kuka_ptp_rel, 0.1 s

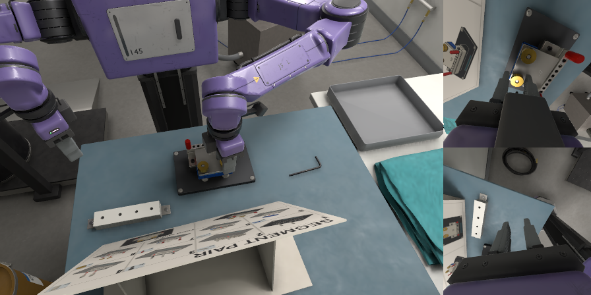R joints 122 64 72 125 -36 -112 -23, 400 -222 1043, 0 0 -100, -88 -48 0, 30. L joints 99 40 84 107 -50 -106 20, 467 112 976, 0 0 -100, -99 -16 0, 33. Torso joints 745. Base. Camera 817 40 1537, -57 10 -81, 21 98 -2

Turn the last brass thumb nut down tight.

R: PTP_REL {A1 -0.04, A2 0.00, A3 -0.01, A4 0.02, A5 -0.06, A6 0.04, A7 -0.01}
L: PTP_REL {A1 1.80, A2 -0.29, A3 -2.00, A4 -0.01, A5 0.47, A6 1.62, A7 11.45}
